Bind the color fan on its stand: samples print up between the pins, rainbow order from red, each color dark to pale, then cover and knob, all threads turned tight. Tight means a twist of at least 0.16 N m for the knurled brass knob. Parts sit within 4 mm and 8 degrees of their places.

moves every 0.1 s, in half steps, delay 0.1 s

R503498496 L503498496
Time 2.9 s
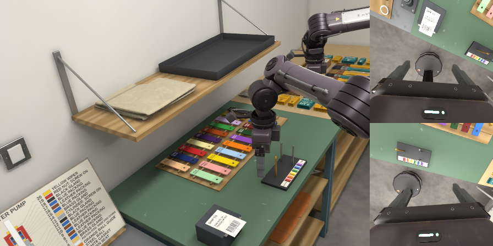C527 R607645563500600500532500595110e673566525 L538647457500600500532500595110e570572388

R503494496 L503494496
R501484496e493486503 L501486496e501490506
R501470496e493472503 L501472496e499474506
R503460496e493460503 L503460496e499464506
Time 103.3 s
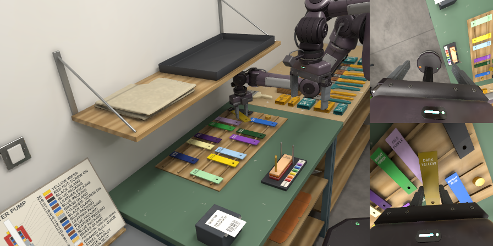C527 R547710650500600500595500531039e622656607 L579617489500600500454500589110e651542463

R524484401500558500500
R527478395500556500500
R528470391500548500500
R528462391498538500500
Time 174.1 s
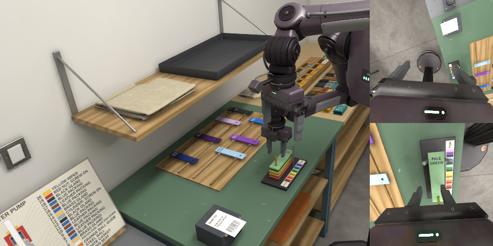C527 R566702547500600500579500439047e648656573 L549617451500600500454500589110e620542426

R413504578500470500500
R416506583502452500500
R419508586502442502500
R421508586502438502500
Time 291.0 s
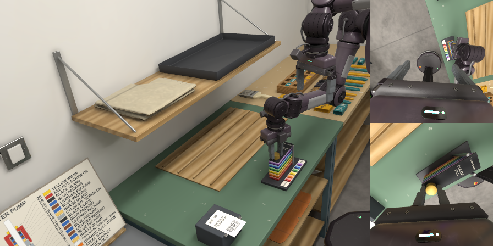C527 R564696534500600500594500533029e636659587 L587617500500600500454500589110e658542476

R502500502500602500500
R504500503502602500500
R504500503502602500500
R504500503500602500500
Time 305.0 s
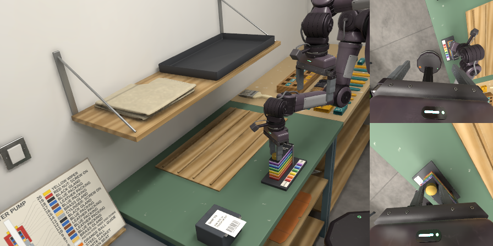C527 R564697535500600500470500596038e639659582 L587617501500600500454500589110e658542476

R502500500500500500462
hold
hold
hold
hold
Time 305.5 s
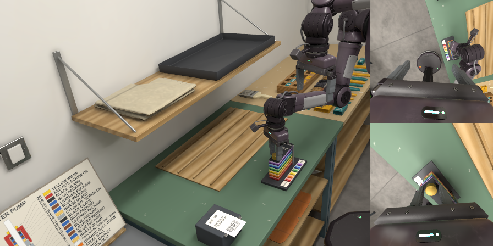C527 R564697535500600500470500595038e639659582 L587617501500600500454500589110e658542476

R504498501
R504498501500526500500
R504498501500570500500
R504498501500598500500
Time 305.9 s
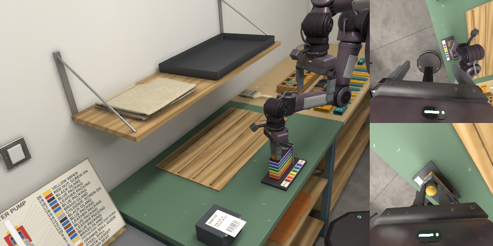C527 R564697535500600500478500598029e639659582 L586617500500600500454500589110e658542476

R504498501500606500500e489498506
R504498501500608500500
R504498501500608500500
R504498501500608500500
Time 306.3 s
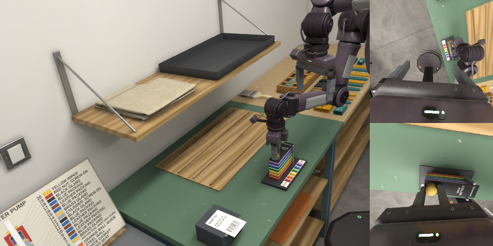C527 R564697535500600500553500585029e638659585 L586617501500600500454500589110e658541476

R504498501500610500500
R504498501500608500500
R502498500500608500500
R502498500500608500500
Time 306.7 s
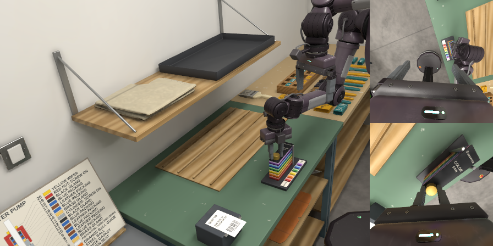C527 R564697535500600500598500518029e635659588 L586617501500600500454500589110e658541476

R502498500500608500500
R502498500500608500500
R502498500500608500500
R502498500500608500500e480492496
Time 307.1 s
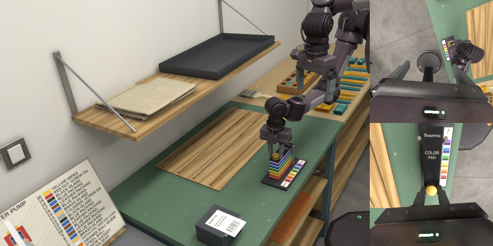C527 R564697535500600500579500439029e631658589 L587617501500600500454500589110e658541476

R502498500500608500500
R502498500500582500500
R502498500500540500500
hold
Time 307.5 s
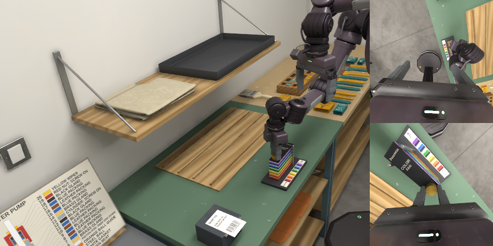C527 R564697534500600500517500401029e627656590 L587617501500600500454500589110e658542476

hold
R502498500500500500510
R502498500500500500509
hold
hold
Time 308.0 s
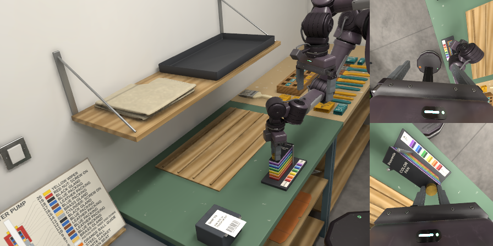C527 R564697534500600500512500401029e626656590 L587617501500600500454500589110e658542476

hold
R504498501
R504498501500492500500
R504498501500458500500
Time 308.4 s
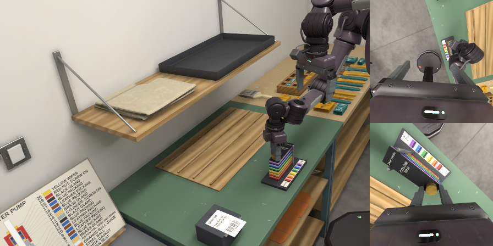C527 R564697535500600500512500401038e626656590 L586617501500600500454500589110e658542476

R502498500500420500500
R502498500500404500500
R504498499500400500500
R504498499500400500500
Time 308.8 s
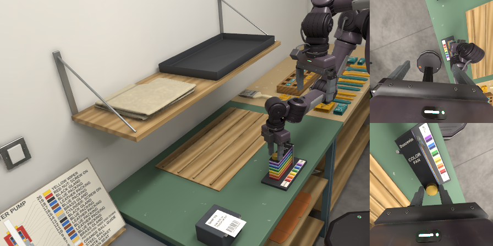C527 R564697535500600500559500419038e629657590 L587617501500600500454500589110e658542476

R502498500500402500500
R502498500500402500500
R502498500498408500500
R502498500498444500500
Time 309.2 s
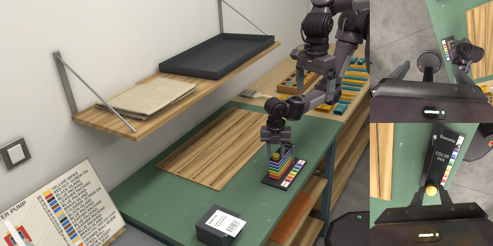C527 R564697535500600501598500482038e633659589 L587617501500600500454500589110e658542476

R502498500500482500500
R502498500
hold
R504498501500500500462
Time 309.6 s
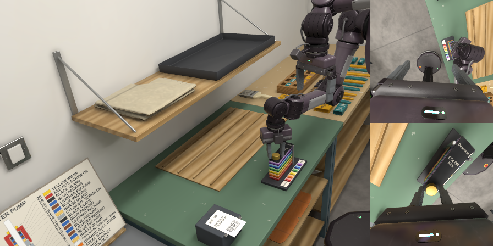C527 R564697535500600500600500507038e634659588 L587617501500600500454500589110e658542476

hold
R502498500
hold
hold
hold
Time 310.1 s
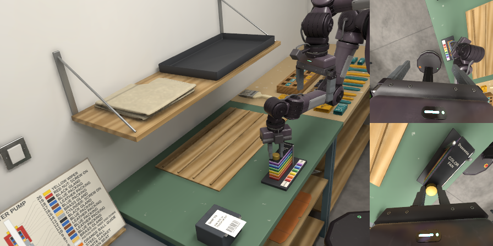C527 R564697535500600500600500508030e634659588 L587617501500600500454500589110e658542476

R502498498500510500500
R502498498500550502500
R502498498500592502500
R502498498500610500500
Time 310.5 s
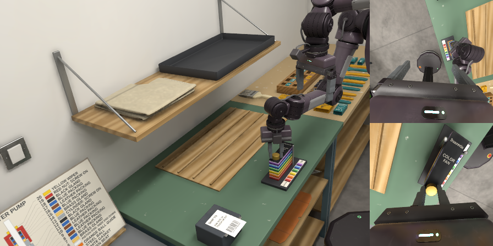C527 R564697535500600500598500481029e634659589 L587617501500600500454500589110e658542476

R502498500500614500500
R502498500500616500500
R502498500500608500500e482490496
R502498500500568500500
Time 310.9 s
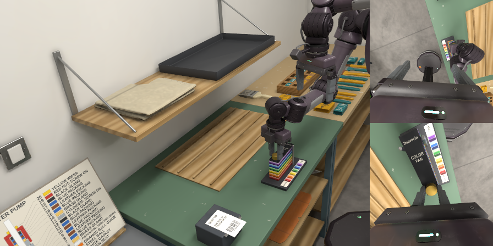C527 R564697534500600500551500414030e629657590 L587617501500600500454500589110e658542476

hold
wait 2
R504500501500502500521
hold
hold
